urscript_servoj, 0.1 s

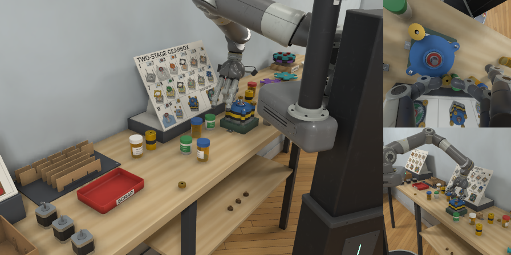R joints -46 70 -63 101 46 90 151, 564 63 110, -18 17 -97, -71 66 24, 17, tips 0 -22 158, 30 95 176, 0 18 161, -30 95 176. Torso joints 894. Base. Camera -662 644 647, 85 -29 -44, -32 -95 1
servoj([-0.8048, 1.2179, -1.1056, 1.7656, 0.7991, 1.5674, 2.6278])
rq_move(226)
set_thumb([0.000, -0.022, 0.158])
set_index([0.030, 0.095, 0.176])
set_middle([0.000, 0.018, 0.161])
set_ring([-0.030, 0.095, 0.176])
set_torso([0.894])
set_base([0.000, 0.000, 0.0000])

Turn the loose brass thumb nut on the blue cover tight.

servoj([-0.8064, 1.2166, -1.1042, 1.7666, 0.7972, 1.5652, 2.6224])
rq_move(250)
set_thumb([0.000, -0.020, 0.157])
set_index([0.030, 0.094, 0.176])
set_middle([0.000, 0.013, 0.159])
set_ring([-0.030, 0.094, 0.176])
set_base([0.000, 0.000, 0.0002])
